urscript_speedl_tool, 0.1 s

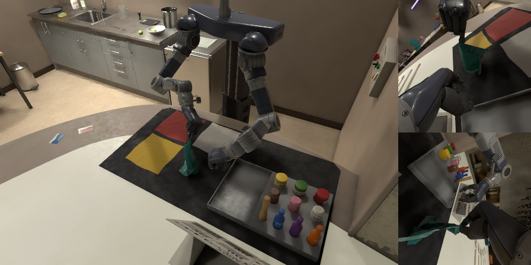R -72 777 824, -32 80 -50, 74 -12 -66, 0, tips 14 40 125, 17 50 125, 7 45 63, -10 43 56, -22 42 51. L 48 831 695, -2 100 0, 94 2 -35, 23, tips 15 -20 124, 15 -73 125, 6 -44 74, -10 -41 66, -21 -39 60. Base. Camera 989, -3 67 74, 100 4 0

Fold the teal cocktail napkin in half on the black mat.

speedl(in_tool([-0.103, 0.026, -0.105, 0.08, 0.45, 0.18]), a=5) # right
rq_move(255) # right
set_thumb([0.000, 0.000, 0.000]) # right
set_index([0.000, 0.000, 0.000]) # right
set_middle([0.000, 0.000, 0.000]) # right
set_ring([0.000, 0.000, 0.000]) # right
set_little([0.000, 0.000, 0.000]) # right
speedl(in_tool([0.000, 0.000, 0.000, 0.00, 0.00, 0.00]), a=5) # left
rq_move(194) # left
set_thumb([0.000, 0.000, 0.000]) # left
set_index([0.000, 0.000, 0.000]) # left
set_middle([0.000, 0.000, 0.000]) # left
set_ring([0.000, 0.000, 0.000]) # left
set_little([0.000, 0.000, 0.000]) # left
set_base([0.000, 0.000, 0.00])
